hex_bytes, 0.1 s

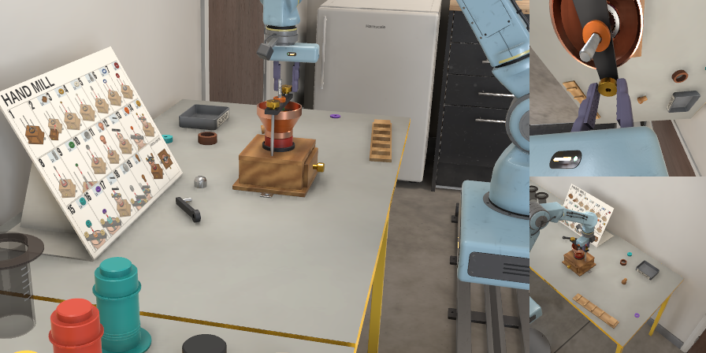R 38 362 1529, 0 100 0, -99 0 15, 26. Base. Camera 1312, 1 35 94, 100 -2 0

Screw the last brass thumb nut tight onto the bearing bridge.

7E980480080F7EFAA3FE5800800800
